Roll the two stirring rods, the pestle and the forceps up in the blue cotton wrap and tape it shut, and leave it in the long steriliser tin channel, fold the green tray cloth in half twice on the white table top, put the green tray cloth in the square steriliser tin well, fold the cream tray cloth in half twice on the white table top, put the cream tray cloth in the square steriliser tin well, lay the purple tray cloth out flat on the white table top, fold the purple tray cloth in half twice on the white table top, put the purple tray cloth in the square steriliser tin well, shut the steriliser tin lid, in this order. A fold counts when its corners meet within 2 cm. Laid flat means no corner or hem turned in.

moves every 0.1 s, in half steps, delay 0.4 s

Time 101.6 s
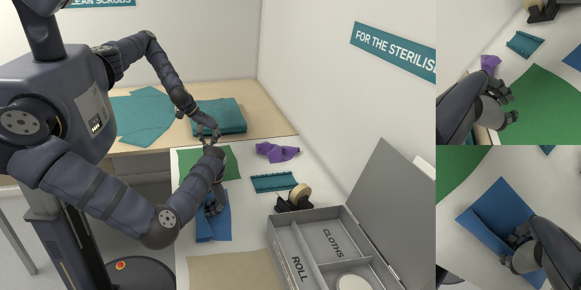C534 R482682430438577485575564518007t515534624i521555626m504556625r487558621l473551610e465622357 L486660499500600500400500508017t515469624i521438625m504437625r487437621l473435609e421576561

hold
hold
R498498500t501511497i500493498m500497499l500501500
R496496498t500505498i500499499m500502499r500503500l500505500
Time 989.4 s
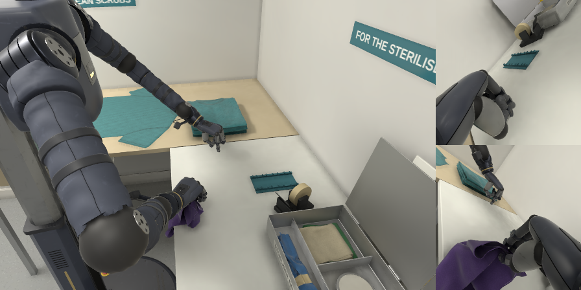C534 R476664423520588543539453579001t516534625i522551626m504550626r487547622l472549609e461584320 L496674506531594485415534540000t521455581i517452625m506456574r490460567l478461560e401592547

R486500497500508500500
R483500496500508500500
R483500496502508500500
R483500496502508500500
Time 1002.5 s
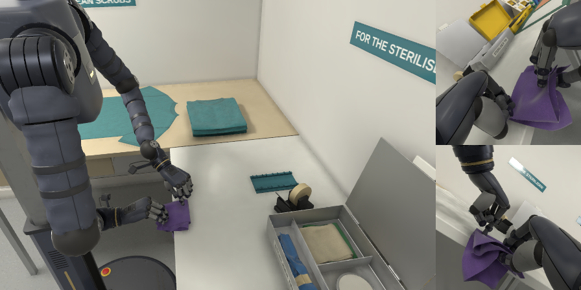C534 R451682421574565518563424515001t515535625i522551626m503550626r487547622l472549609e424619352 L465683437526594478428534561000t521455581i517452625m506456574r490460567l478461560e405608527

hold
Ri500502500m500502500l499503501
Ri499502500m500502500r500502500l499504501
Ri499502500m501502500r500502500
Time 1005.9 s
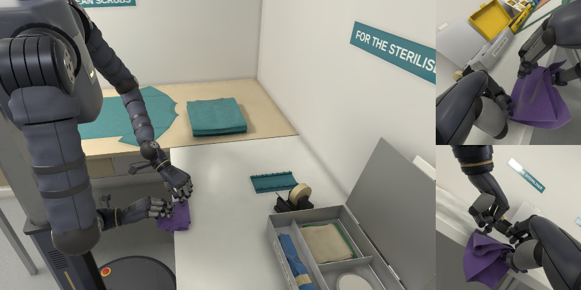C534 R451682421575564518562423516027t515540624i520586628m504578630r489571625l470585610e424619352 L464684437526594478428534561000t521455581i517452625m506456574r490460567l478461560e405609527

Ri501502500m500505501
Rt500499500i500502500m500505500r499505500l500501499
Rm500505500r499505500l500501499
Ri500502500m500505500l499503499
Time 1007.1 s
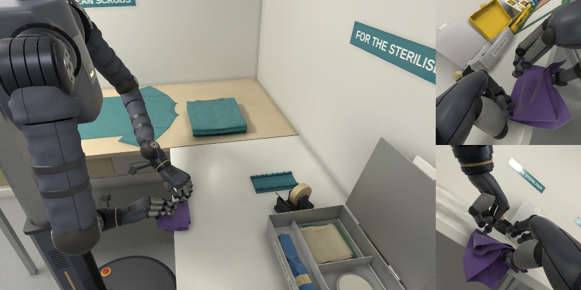C534 R451682421575564518562423516041t515541624i522596627m505596632r487588626l470596607e424619352 L464684437526594478428534561000t521455581i517452625m506456574r490460567l478461560e405609527

R498508500500502498500t500501500i500502500m500505499r499505499l499503499
R500506500m500505499r499505499l499503499
R500506500500500498500m500505499r500505499
R500508500502502498500t500499500i500502500m500505499r500505499
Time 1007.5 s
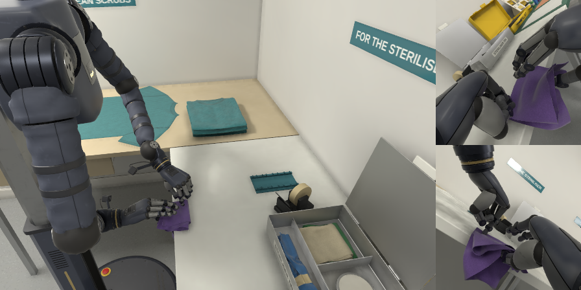C534 R451683421575563518561422514044t515540624i522595627m505603631r487594626l470597606e423620353 L464684437526594478428534561000t521455581i517452625m506456574r490460567l478461560e405609527

R500508500m500505499r500505499l500501499
R500508500500502498500i500502500m500505499r500505499
R500508500m500505499r500505499
R500508500500500498500t500501500m500505499r500505499l499502499
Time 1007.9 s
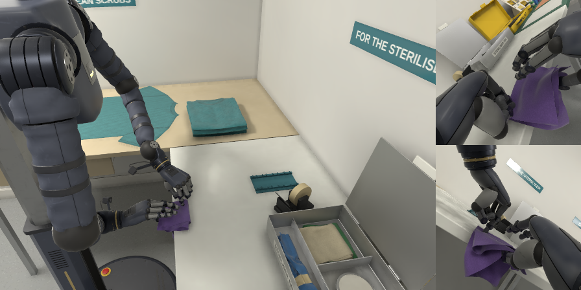C534 R451684421576562518560422514048t515540624i522597627m505609630r486601624l469601605e422620355 L464684437526594478428534561000t521455581i517452625m506456574r490460567l478461560e405609527

R500508498i500502499m500505498r499504499l499503498
R498506500502502498500m500505498r499504498
R500504500t500499500i500502499m500505498r499504498l499503498
R500502500t500499500i501503499m500505498r500504498l499503498
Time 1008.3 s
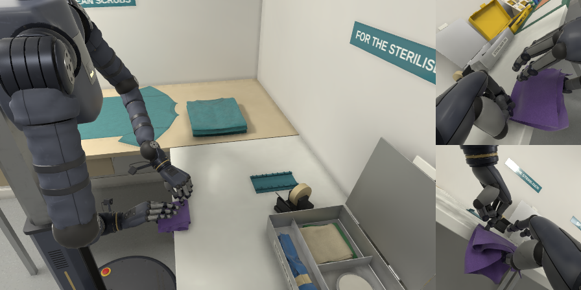C534 R451686421577561517560421513053t515539624i522599626m505615628r486607623l469601604e421621357 L464684437526594478428534561000t521455581i517452625m506456574r490460567l478461560e405609527

Ri501504499m500505498r500504498l499503498
Ri501504499m500505498r500504498l499503498
Rt500501500i500503499m500505498r500504498l499503498
Ri500502499m500504497r500504498l499503498
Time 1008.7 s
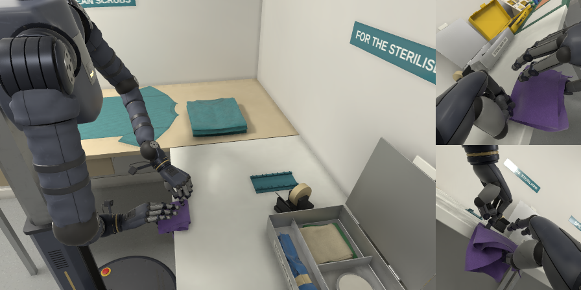C534 R451687421578560517559420512057t514540624i523601625m505621626r485612621l468605601e420621359 L464684437526594478428534561000t521455581i517452625m506456574r490460567l478461560e405609527

Ri500502499m500504497r500504498l499503498
Ri500503499m500504498r499504498l499503498
Ri500504499m500504498r499504498l499503498
Rm500504497r499504498l499503498
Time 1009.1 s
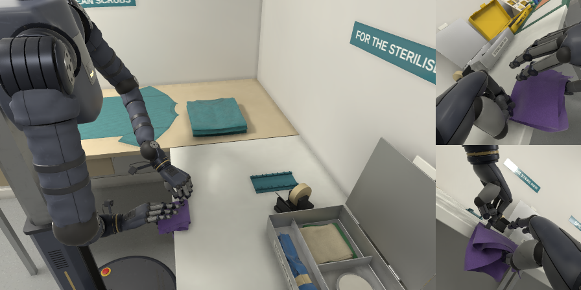C534 R451688421578560517559420512062t514539624i523605624m505628624r485617619l467609599e420621359 L464684437526594478428534561000t521455581i517452625m506456574r490460567l478461560e405609527

Rt500499500i498500500m499502499r501502499l502500500
Ri499502499m500504497r500504498l500502498
Ri500502499m500504497r500504497l499501499
Ri501502499m500504497r499504497
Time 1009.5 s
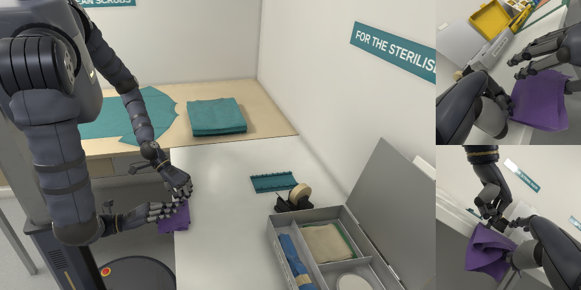C534 R451688421578560517559420512066t514540624i524610623m505633621r484622616l466612596e420621359 L464684437526594478428534561000t521455581i517452625m506456574r490460567l478461560e405609527

Rt500501500i501502499m500504497r499504497l499502498
Rm500504497r499504497
Rm500504497r500504497
Rt500499500i501502499m500504497r500504497l499502498
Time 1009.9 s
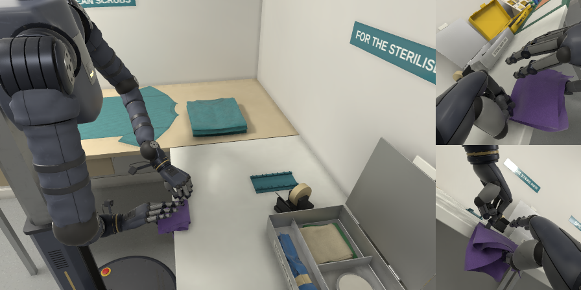C534 R451688421578560517559420512070t514539624i523611622m504637617r484626614l465614595e420621359 L464684437526594478428534561000t521455581i517452625m506456574r490460567l478461560e405609527

Rt500497501m500504497r500504497l499502498
Rt500496501r500504497l499502498
Rt499496501i500502499r500504497l499502498
Rt499496501m500501499r500504497l499502498
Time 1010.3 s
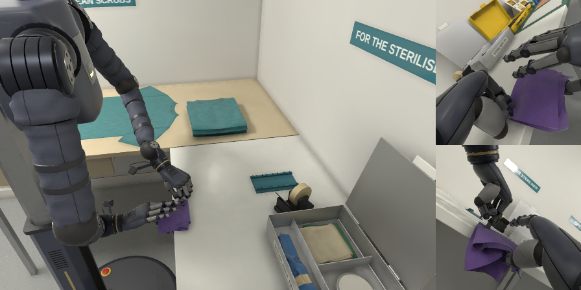C534 R451688421578560517559420512072t514540624i523613621m504642613r484631610l465616593e420621359 L464684437526594478428534561000t521455581i517452625m506456574r490460567l478461560e405609527

Rt499496501m500501499r499504497l499502498
Rt499496501i500502499r499503497l499502498
Rt499496501m500501499
Rt499496501m500501499r500501498l500501499
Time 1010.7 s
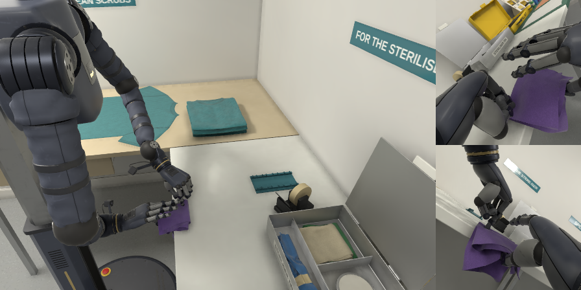C534 R451688421578560517559420512080t514535625i524615620m504646611r483636606l464619591e420621359 L464684437526594478428534561000t521455581i517452625m506456574r490460567l478461560e405609527

Rt502496501i500502499m500501499r500503497l500501499
Rt503496501m500501498r500503497l500501499
Rt503496501r500503496
Rt501496500i500502499m500501498r500502498l500501499
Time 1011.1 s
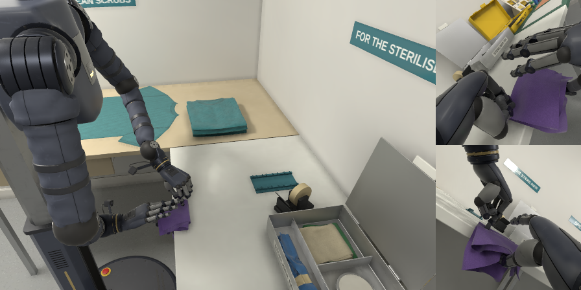C534 R451688421578560517559420512087t513530627i524617619m504647610r483640603l463621588e420621359 L464684437526594478428534561000t521455581i517452625m506456574r490460567l478461560e405609527

Rt498497500m500504496r500502497
Rt497497500r500501499l500501499
Rt496499500i501504497m500505495r500501499l499502497
R498504500500500498500t498501500l499502497
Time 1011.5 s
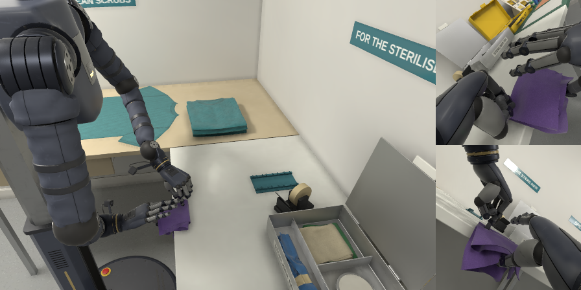C534 R451688421578560517559420512093t515525628i524619618m504648608r483643599l462622587e420621359 L464684437526594478428534561000t521455581i517452625m506456574r490460567l478461560e405609527

R496510500500502498500t499502500i500505497l499502497
R494510501500502498500t500502500i500505497
R494510501502502496500t500502500
R494510501t501503500i501504497l499502497
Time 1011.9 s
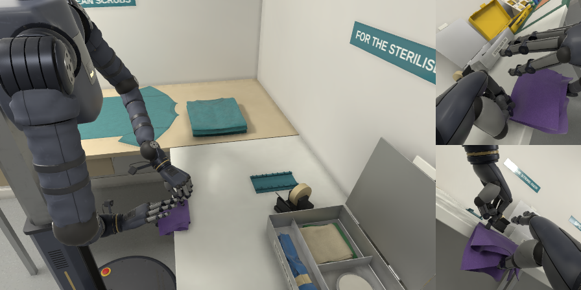C534 R451688421578560517558420512096t512523628i525621617m504652603r482645597l462623586e420621359 L464684437526594478428534561000t521455581i517452625m506456574r490460567l478461560e405609527

R494510503500502498500i501504497
R494512501i500504497l499502497
R492510501500502500500t500502500i500504497
R492510501i500504497
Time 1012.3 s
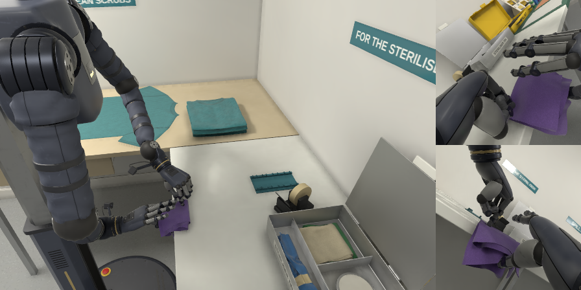C534 R450690421580557516556418511096t512525628i525626614m504654602r482645597l462623585e418622363 L464684437526594478428534561000t521455581i517452625m506456574r490460567l478461560e405609527

R492508503500502500500i500504497l499502497
R490508501i500504497
R490506501i501504497l499502497
R490506501i501504497l499502497
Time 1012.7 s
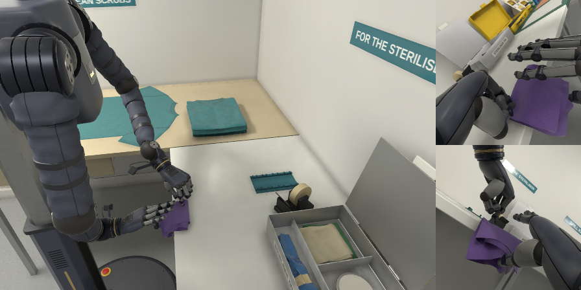C534 R448692421581557515556418510096t512527628i525629611m504654602r482645597l462624585e415622367 L464684437526594478428534561000t521455581i517452625m506456574r490460567l478461560e405609527

R490506501i501504496
R488504501i500504496l499502497
R488504501i500504496
R488504501
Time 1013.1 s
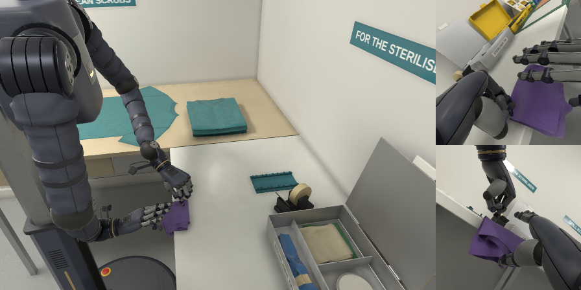C534 R446694422581557515556418510096t512528628i526634608m504654602r482645597l461624584e413623371 L464684437526594478428534561000t521455581i517452625m506456574r490460567l478461560e405609527

R490504501i500504496
Ri501504496
Ri501504496
R500500500i501503496
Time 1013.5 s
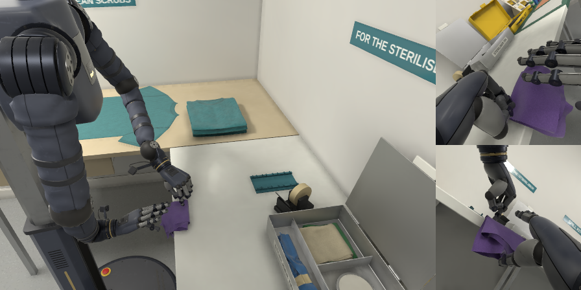C534 R444695422581557514556418510096t512528628i526637605m504654602r482645597l461625583e411623373 L464684437526594478428534561000t521455581i517452625m506456574r490460567l478461560e405609527

Ri500503496
Ri500503496l500501499
Rt501496500i499497503m500494506r501493507l503496505
Ri498495506m500492508r502491509l504494508
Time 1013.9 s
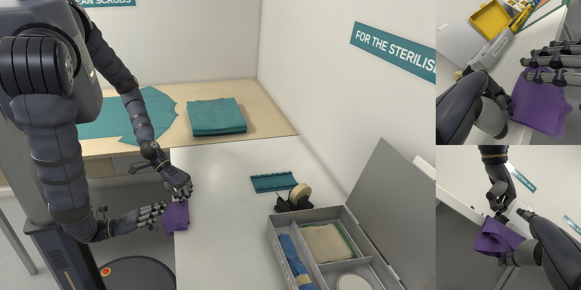C534 R443695422581557514556418510096t512528628i527641600m504654602r482645597l461625583e410623374 L464684437526594478428534561000t521455581i517452625m506456574r490460567l478461560e405609527

Rt500496500r502491508l504493508
Rt499498500i499497503m500494505r501494505
Ri500497502m500496503
Rm500496503
Rt499499500m500496502
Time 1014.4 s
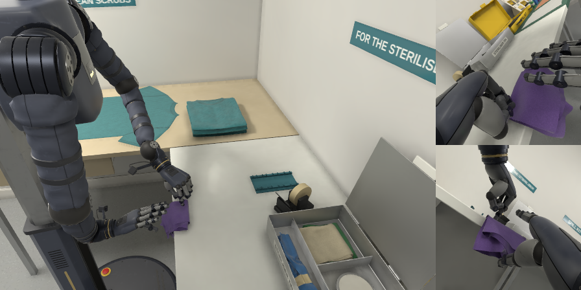C534 R443695422581557514556418510096t513525628i526637605m504649607r483640603l463622587e410623374 L464684437526594478428534561000t521455581i517452625m506456574r490460567l478461560e405609527

Rt499498500
Rt499497500
Ri500500501
hold
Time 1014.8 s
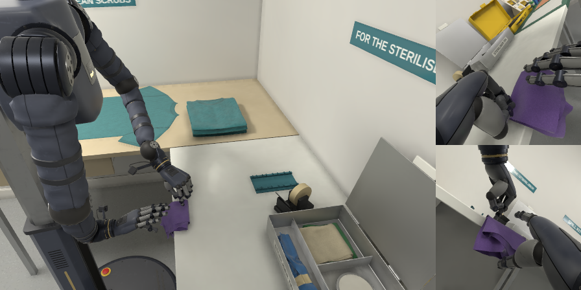C534 R443695422581557514556418510096t512524628i525632608m504643612r484634608l465618591e410623374 L464684437526594478428534561000t521455581i517452625m506456574r490460567l478461560e405609527

hold
hold
R498500504i500501499
R497500510
R495498513500500498500i500502498
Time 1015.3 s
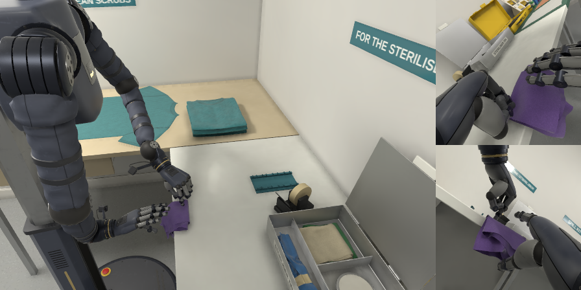C534 R443695422581557514556418510096t511521628i525633608m504639614r484634608l465618591e410623374 L464684437526594478428534561000t521455581i517452625m506456574r490460567l478461560e405609527

R493498511
R493498511502500498500i500503497
R495500511
R497500512
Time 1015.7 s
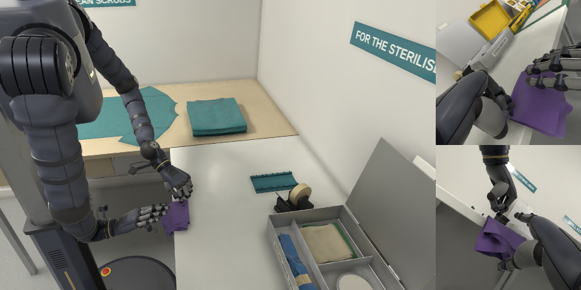C534 R442695423581557514556418510096t511521628i525632609m504639614r484634608l465618591e409623376 L464684437526594478428534561000t521455581i517452625m506456574r490460567l478461560e405609527

R495498513500500498500
R495498511
R495498509
R498500504
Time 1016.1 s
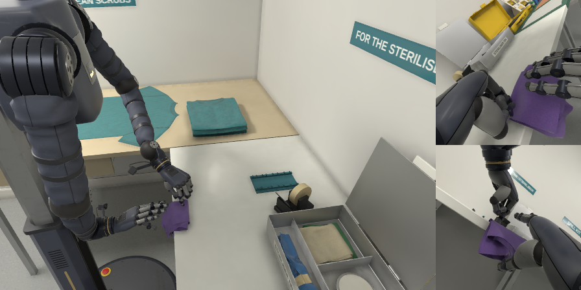C534 R441695426582555515555417509096t511521628i524632609m504639614r484634608l465618591e408622380 L464684437526594478428534561000t521455581i517452625m506456574r490460567l478461560e405609527

R500500502 L500500498
hold
R500500500
hold
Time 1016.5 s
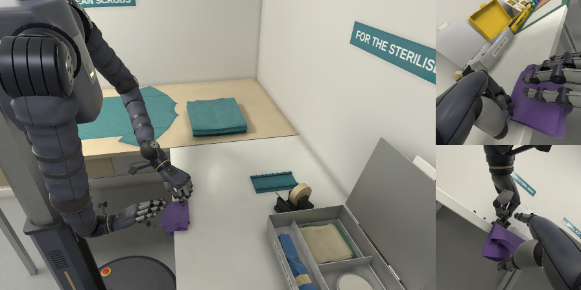C534 R440695428582555515554416509096t511521628i524632609m504639614r484634608l465618591e407622383 L464684437526594478428534561000t521455581i517452625m506456574r490460567l478461560e405609527

hold
hold
hold
hold
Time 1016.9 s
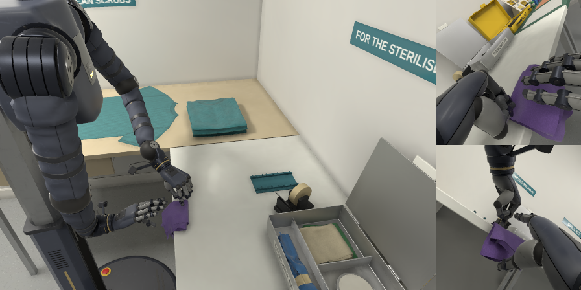C534 R440695428582555515554416509096t511521628i524632609m504639614r484634608l465618591e407622383 L464684437526594478428534561000t521455581i517452625m506456574r490460567l478461560e405609526

hold
hold
hold
hold
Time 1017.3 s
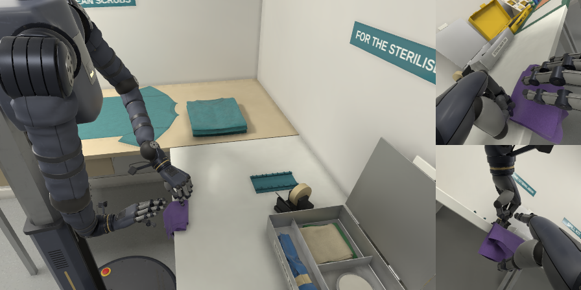C534 R440695428582555515554416509096t511521628i524632609m504639614r484634608l465618591e406622383 L464684437526594478428534561000t521455581i517452625m506456574r490460567l478461560e405609526

Rt501496499
hold
Rt500496500
Rt500504501
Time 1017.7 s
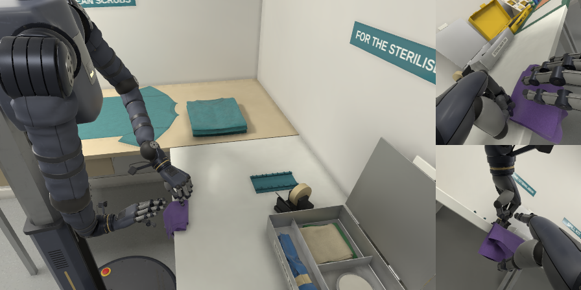C534 R440695428582555515554416509096t511521628i524632609m504639614r484634608l465618591e406622383 L464684437526594478428534561000t521455581i517452625m506456574r490460567l478461560e405609526

Rt501505501
Rt500507500
Rt500507500
hold
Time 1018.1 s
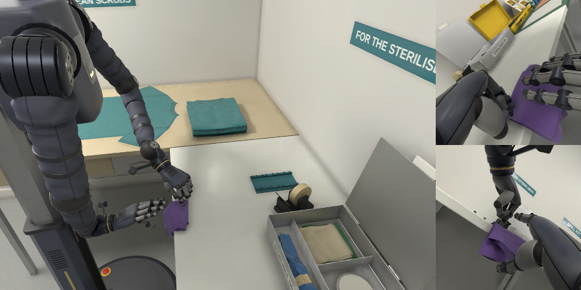C534 R440695428582555515554416509096t512517627i524632609m504639614r484634608l465618591e406622383 L464684437526594478428534561000t521455581i517452625m506456574r490460567l478461560e405609526

Rt500502500
Rt500501500
hold
hold
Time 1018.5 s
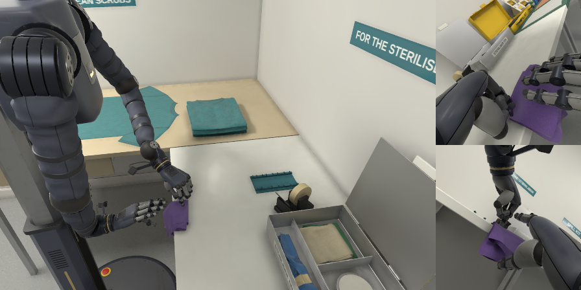C534 R440695428582555515554416509096t512524628i524632609m504639614r484634608l465618591e406622383 L464684437526594478428534561000t521455581i517452625m506456574r490460567l478461560e405609526

Rt504487497i497457516m499452512r503454514l507470517
Rt504486497i497453516m499451513r503453514l506473517
Rt502485497i497460511
Rt497489498m501483500r501487500
Rt496494499l501495502
Rt499495499r500499500
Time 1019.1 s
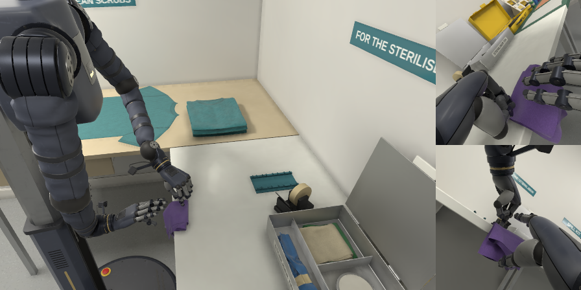C534 R440695428582555515554416509088t513525628i524625614m504630619r485625613l467613596e406622383 L464684437526594478428534561000t521455581i517452625m506456574r490460567l478461560e405609526

Rt502499499
hold
hold
hold
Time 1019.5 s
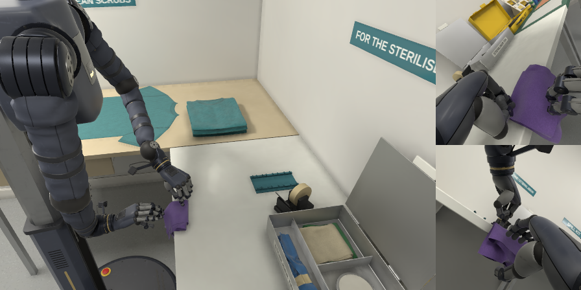C534 R440695428582555515554416509062t513509625i521586625m504587626r488586621l472590609e406622383 L464684437526594478428534561000t521455581i517452625m506456574r490460567l478461560e405609526

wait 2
L500498500
R500498500e509512485 Le505504506
Re515524466 Le509508511
R500500500500500498500e518532456 Le512514515
Re520536456 L502498500e512518517
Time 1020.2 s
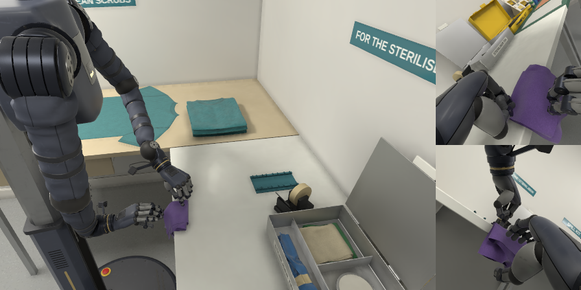C534 R440695428582555515554416509062t515508624i521585625m504586626r487586622l472587610e406622383 L464684437526594478428534561000t521455581i517452625m506456574r490460567l478461560e405609526

Re522536456 Le514518519
R500498500500500500500e518534460 Le514518517
Re515532466 L500500500e514518515
R500500500e513528472 Le511516513
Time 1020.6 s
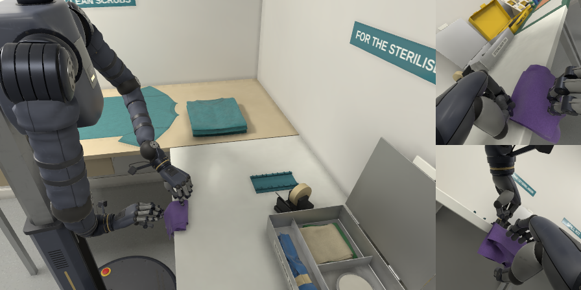C534 R440695428583554515554416509062t515508624i521585625m504586626r487586622l472587610e409626377 L464683437526594478428534560000t521455581i517452625m506456574r490460567l478461560e406611528

Re510524481 L500500500e509514509
R500502498 Le505510506
hold
R500500500
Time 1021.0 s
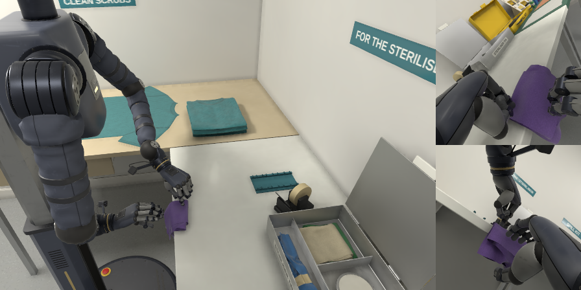C534 R440694428583555514554416509062t515508624i521585625m504586626r487586622l472587610e413634368 L464683437526594478428534561000t521455581i517452625m506456574r490460567l478461560e409615532

hold
hold
R504498502502500496500
R506496503501500492500e493502507 L500502500
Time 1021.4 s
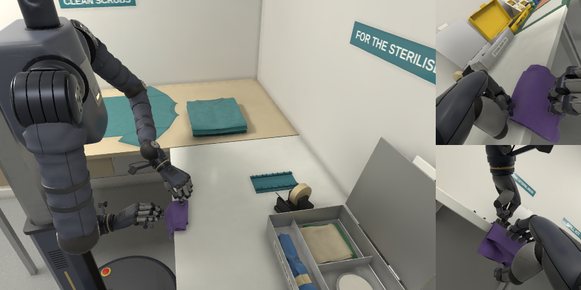C534 R440695428583554515554416509062t515508624i521585625m504586626r487586622l472587610e414637365 L464683437526594478428534561000t521455581i517452625m506456574r490460567l478461560e410617534

R506494503503500490500e487502509
R504494504503500488500 L500502500
R507494505503500488500e490500515
R509494505503500488500
R506494503503500488500
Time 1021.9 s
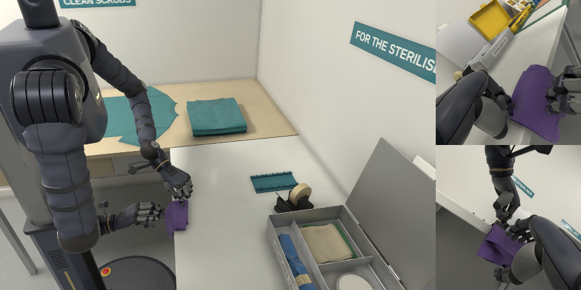C534 R441694429584552515551414509062t515508624i521585625m504586626r487586622l472587610e414637366 L464684437526594478428534561000t521455581i517452625m506456574r490460567l478461560e410617533

R507494505501500488500e491500515 L500502500
R508496503501500490500
R506494503503500490500
R507494505503500490500e490500517
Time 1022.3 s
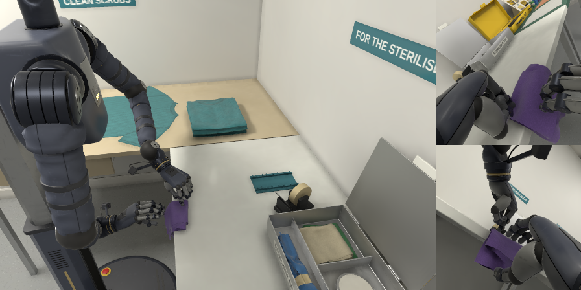C534 R443692430589543516543410507062t515508624i521585625m504586626r487586622l472587610e412637369 L464684437526594478428534561000t521455581i517452625m506456574r490460567l478461560e410617533

R506496503501500492500 L500502500
hold
R502500500500500498500
hold
